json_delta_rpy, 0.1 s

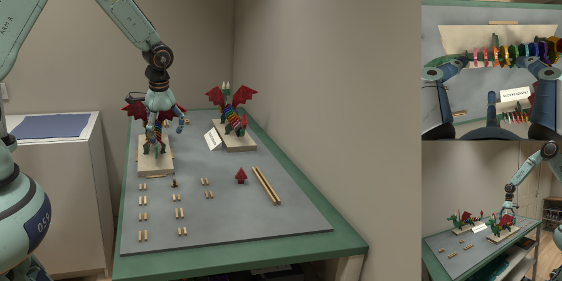R 384 281 121, -1 19 -98, 44 88 16, 94, tips 0 -55 146, 48 28 146, -48 27 146. Base. Camera 425 -735 514, 11 91 -39, 99 -11 1

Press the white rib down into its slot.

{"arm": {"position": {"x": 0.0, "y": 0.0, "z": 5.0}}}
